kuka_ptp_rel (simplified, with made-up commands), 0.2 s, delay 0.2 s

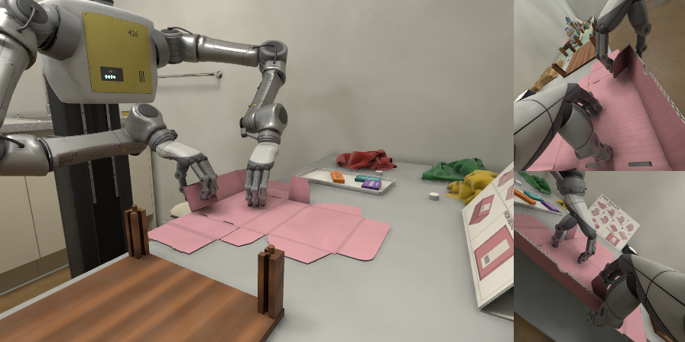R joints 29 39 -76 126 -13 -86 84, 491 -83 803, 22 2 -98, 97 8 22, 52, tips 13 17 134, 25 88 136, 6 82 135, -11 83 131. L joints 77 44 -110 103 56 -15 23, 587 43 778, 1 -1 -100, -29 96 -1, 69, tips 12 -8 134, 24 -94 135, 7 -93 136, -11 -94 131. Torso joints 721. Base. Camera 980 -608 1037, -50 83 -24, 85 52 1

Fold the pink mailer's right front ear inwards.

R: PTP_REL {A1 0.03, A2 -0.06, A3 -0.12, A4 -0.07, A5 -0.12, A6 -0.06, A7 0.28}
R: GRIP(42.5)
R: SET_thumb({thumb_x 0.4, thumb_y 2.5, thumb_z 0.0})
R: SET_middle({middle_x 0.0, middle_y -3.3, middle_z 0.0})
R: SET_ring({ring_x 0.0, ring_y -3.3, ring_z 0.0})
L: PTP_REL {A1 -0.06, A2 -0.01, A3 0.02, A4 -0.03, A5 -0.05, A6 0.00, A7 0.00}
L: GRIP(68.5)
